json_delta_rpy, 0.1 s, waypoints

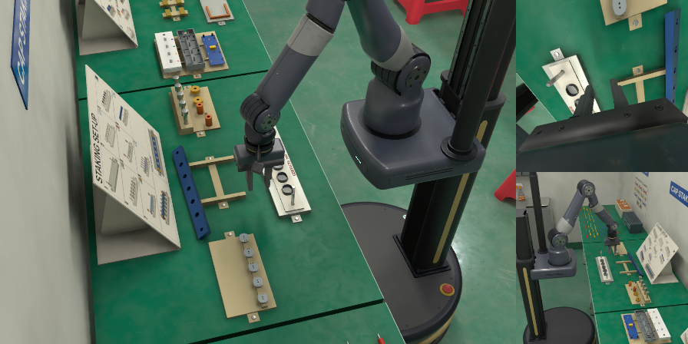R 446 112 878, 1 -1 -100, 100 -1 1, 32. Base. Camera 698 1082 1925, -18 -68 -71, -97 25 0

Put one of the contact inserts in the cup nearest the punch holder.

{"arm": {"position": {"x": 11.8, "y": 27.3, "z": 0.4}, "rotation": {"roll": 0.3, "pitch": 0.2, "yaw": 0.0}}, "base": {"forward": 0.5, "left": -0.5, "turn_left": 0.1}}
